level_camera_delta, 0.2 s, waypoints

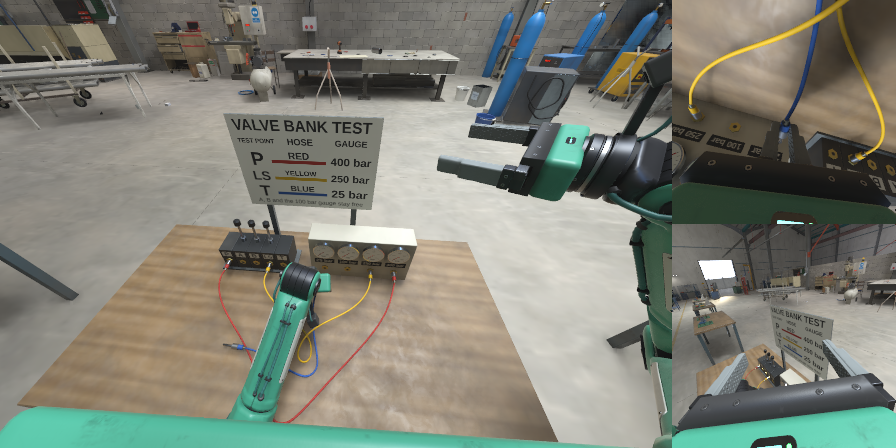R 187 141 316, -74 13 66, 65 -8 75, 110. L -63 619 379, 8 87 48, -100 9 1, 14. Base. Camera 705, 0 68 73, 100 0 0

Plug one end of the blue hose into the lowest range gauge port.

R500500500500500500500 L513521516501508499486 B500500500
